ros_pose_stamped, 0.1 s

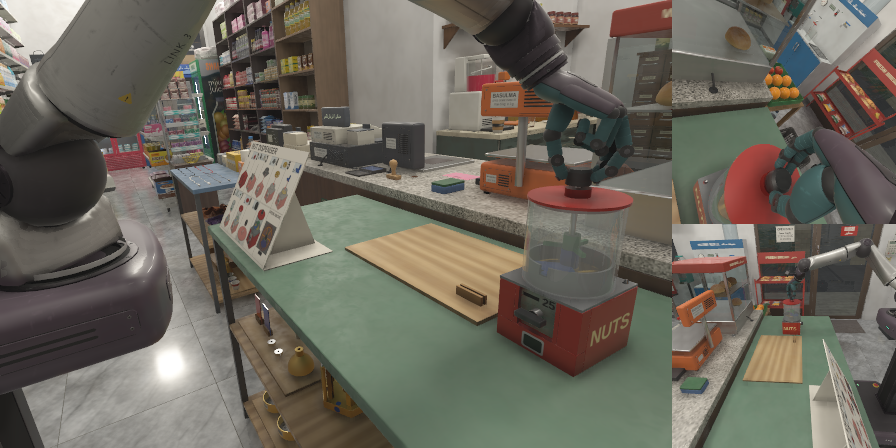R 677 -209 268, 0 1 -100, 58 -81 -1, 25, tips 14 26 124, 24 66 125, 6 66 125, -10 42 56, -22 41 51. Base. Camera 128 -511 391, 45 84 -31, 87 -50 -7
pose: {position: {x: 0.6774, y: -0.2085, z: 0.2681}, orientation: {x: -0.952, y: -0.305, z: -0.001, w: 0.005}}
gripper: {position: 0.0247}
thumb: {thumb_x: 0.0138, thumb_y: 0.0264, thumb_z: 0.1237}
index: {index_x: 0.0238, index_y: 0.0661, index_z: 0.1248}
middle: {middle_x: 0.0060, middle_y: 0.0661, middle_z: 0.1249}
ring: {ring_x: -0.0104, ring_y: 0.0419, ring_z: 0.0565}
little: {little_x: -0.0216, little_y: 0.0409, little_z: 0.0514}
base: {forward: 0.0000, left: 0.0000, turn_left: 0.000}

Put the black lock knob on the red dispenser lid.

pose: {position: {x: 0.6781, y: -0.2087, z: 0.2683}, orientation: {x: -1.000, y: 0.006, z: 0.001, w: 0.000}}
gripper: {position: 0.0095}
thumb: {thumb_x: 0.0158, thumb_y: 0.0427, thumb_z: 0.1192}
index: {index_x: 0.0229, index_y: 0.0597, index_z: 0.1234}
middle: {middle_x: 0.0054, middle_y: 0.0573, middle_z: 0.1220}
ring: {ring_x: -0.0106, ring_y: 0.0422, ring_z: 0.0563}
little: {little_x: -0.0211, little_y: 0.0410, little_z: 0.0513}
base: {forward: -0.0001, left: -0.0001, turn_left: 0.000}
